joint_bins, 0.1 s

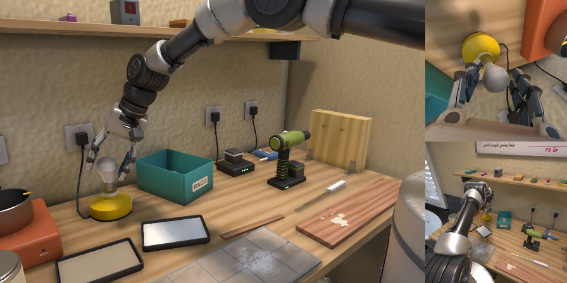R joints -21 67 52 19 36 28, 716 310 129, 33 33 -88, 28 86 43, 66. Torso joints 11. Camera 2 511 404, 77 -57 -29, -59 -81 0

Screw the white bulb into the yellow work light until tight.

130 129 127 140 130 98 140 128
